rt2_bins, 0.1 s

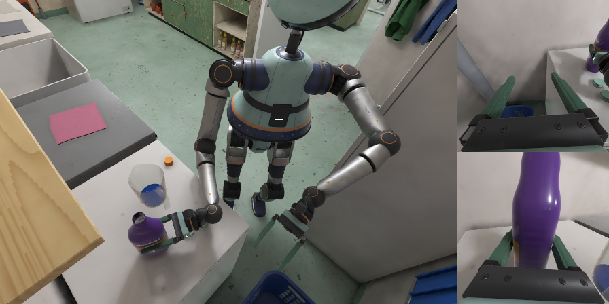R 571 -465 100, 36 -93 -6, -93 -36 -1, 61. L 628 -90 147, 68 -67 -30, -70 -71 0, 80. Camera 799 -258 829, -63 7 -78, 2 100 7

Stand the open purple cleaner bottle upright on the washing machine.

0 128 128 128 128 128 128 92 128 128 128 128 128 128 0
